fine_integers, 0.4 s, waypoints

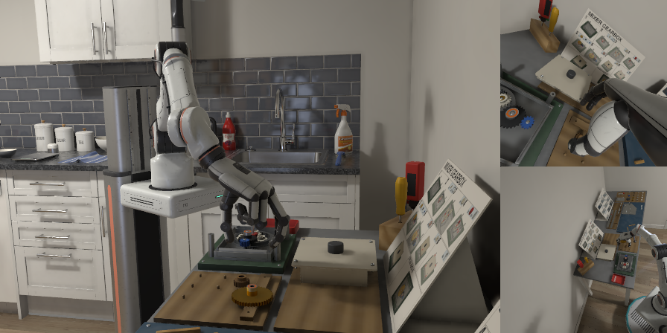R 688 -275 109, -1 2 -100, 89 45 0, 87, tips 21 13 177, 33 122 178, 9 120 178, -14 57 93, -30 55 84. Base. Camera 1460 -1108 471, -67 72 -17, 74 68 -2
68751,-27463,10865,-16363,-26570,-114,8663,2127,1310,17711,3329,12219,17848,899,11986,17804,-1396,5700,9300,-3040,5549,8372,0,0,0

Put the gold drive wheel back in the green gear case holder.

77604,-37578,8043,-20062,-24217,-23,8749,2127,1273,17703,3328,12054,17848,899,12150,17804,-1496,5702,9377,-3029,5547,8464,8,16,-5
